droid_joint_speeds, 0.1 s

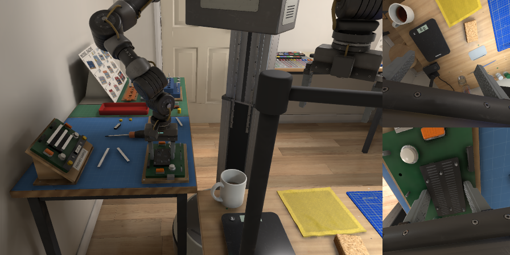R joints 63 8 -119 87 -56 -25 -51, 382 -86 34, 0 0 -100, 63 -78 0, 63. L joints -42 132 17 127 -46 6 152, 399 412 363, 0 0 -100, 0 100 0, 110. Torso joints 927. Camera 998 479 590, -72 -51 -47, -59 81 2

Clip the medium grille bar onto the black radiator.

[0.11, 0.05, 0.06, 0.22, -0.14, -0.01, 0.16, 0.34, 0.00, 0.00, 0.00, -0.01, 0.00, 0.00, 0.00, 0.00, 0.000]
